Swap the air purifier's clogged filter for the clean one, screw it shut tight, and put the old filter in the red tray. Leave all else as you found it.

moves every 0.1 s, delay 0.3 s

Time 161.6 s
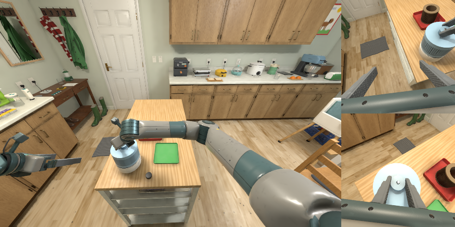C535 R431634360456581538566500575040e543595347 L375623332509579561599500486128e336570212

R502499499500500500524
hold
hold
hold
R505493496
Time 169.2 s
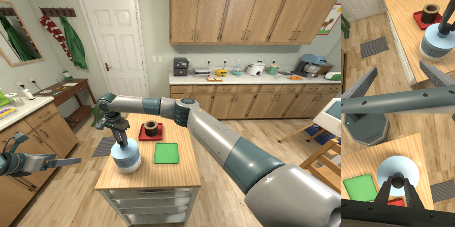C535 R433630359500600500407500537035e517565346 L375623332509579561599500486128e336570212

R502501499500528500500
R502501499500538500500
R502501499500549500500
R502501499500557500500
R502501499500562500500
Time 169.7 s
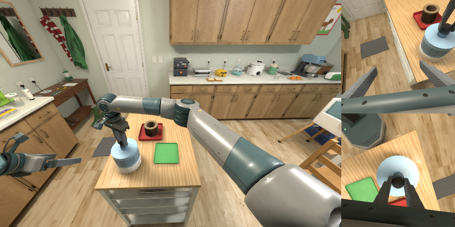C535 R432630359500600500417500556035e517566346 L375623332509579561599500486128e336570212

R502501499500564500500
R502501498500564500500
R502501498500564500500e496510497
R502501498500564500500
R502501498500564500500
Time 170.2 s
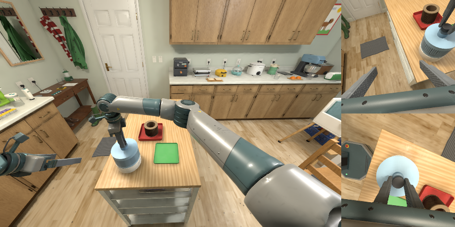C535 R432630359500600500500500600035e517567346 L376623332509579561599500486128e336570212

R502501498500564500500
R502501498500564500500
R502501497500564500500
R502501497500564501500
R502501497500564500500
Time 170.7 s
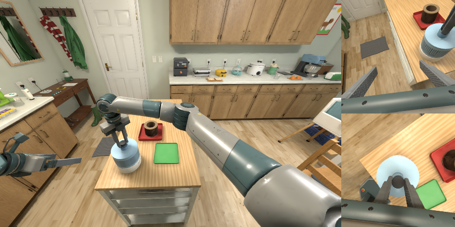C535 R432630359500600500577500564035e516570345 L375624331509579561599500486128e336570212

R502501497500564500500
R502501497500564500500e495514495
R501501497500564500500
R501501497500564501500
R501501497500563501500
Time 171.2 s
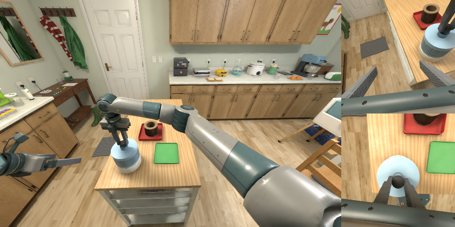C535 R433630359500600501593500463035e516574344 L375624331509579561599500486128e336570212

R501501497500554501500
R501501497500543501500
R500501498500526501500
hold
hold
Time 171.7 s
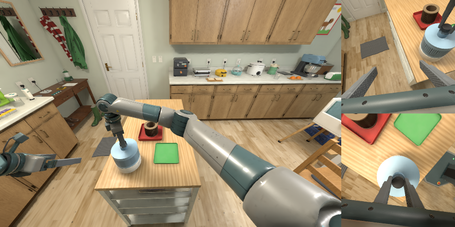C535 R433630359501600500537500407035e515578343 L375624331509579561599500486128e336570212

hold
R501499499500500500500
hold
hold
hold
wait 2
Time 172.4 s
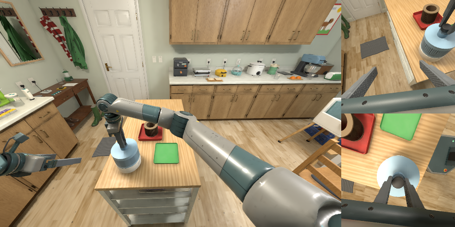C535 R433630359501600500521499402035e514578343 L375624332509579561599500486128e336570212

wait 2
R501499499500499500513
R501500498500493501500
R500500498501485501500
R501500498501473500500
R501499499500462500500
R502499499500450500500
R502499500500442500500
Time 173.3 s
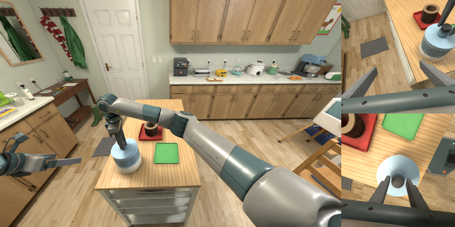C535 R433630359500600500532500405048e515578343 L375624332509579561599500486128e336570212

R502499499500438500500
R501499499500436500500
R501498499500436500500
R501499499500436501500
R502498499500436500500
